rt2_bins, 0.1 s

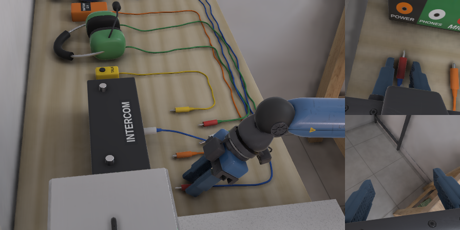R 468 -7 127, 61 43 -67, 76 -54 35, 94. L 166 723 19, 6 64 -77, 100 -9 0, 28. Base. Camera -428 942 772, 71 -20 -67, -23 -97 4

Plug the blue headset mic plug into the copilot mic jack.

0 128 128 128 128 128 128 0 128 128 128 128 128 128 255 128 128 128
